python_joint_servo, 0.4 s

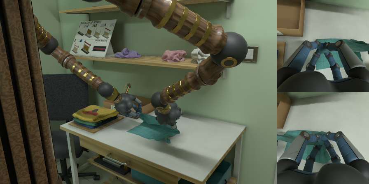R joints 44 66 -134 101 -10 -50 -108, 698 -125 97, 73 19 -66, -42 -64 -65, 4, tips 0 -13 175, 10 -4 172, 2 10 173, -9 2 173. L joints 43 65 -133 100 -9 -51 -109, 699 112 98, 73 -19 -66, 42 -64 65, 2, tips 0 11 176, 9 1 174, 0 -11 175, -11 -2 175. Torso joints 522. Base. Camera -357 -725 617, 76 59 -28, 61 -79 -4
right.servo_j([0.769, 1.152, -2.332, 1.755, -0.167, -0.880, -1.893])
right.gripper.move(0.004)
right.move_thumb(0.000, -0.013, 0.175)
right.move_index(0.010, -0.004, 0.172)
right.move_middle(0.002, 0.010, 0.173)
right.move_ring(-0.009, 0.002, 0.173)
left.servo_j([0.753, 1.138, -2.314, 1.752, -0.153, -0.892, -1.908])
left.gripper.move(0.002)
left.move_thumb(0.000, 0.011, 0.176)
left.move_index(0.009, 0.001, 0.174)
left.move_middle(0.000, -0.011, 0.175)
left.move_ring(-0.011, -0.002, 0.175)
torso.move(0.522)
base.move(0.000, 0.000, 0.000)

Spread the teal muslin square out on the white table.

right.servo_j([0.776, 1.137, -2.345, 1.754, -0.190, -0.886, -1.886])
right.gripper.move(0.000)
right.move_thumb(0.000, 0.001, 0.165)
right.move_index(-0.011, 0.000, 0.158)
right.move_middle(0.000, -0.012, 0.158)
right.move_ring(0.011, 0.000, 0.158)
left.servo_j([0.761, 1.122, -2.327, 1.752, -0.177, -0.900, -1.902])
left.gripper.move(0.000)
left.move_thumb(0.000, -0.005, 0.164)
left.move_index(-0.015, 0.000, 0.157)
left.move_middle(0.000, 0.015, 0.157)
left.move_ring(0.013, 0.000, 0.157)
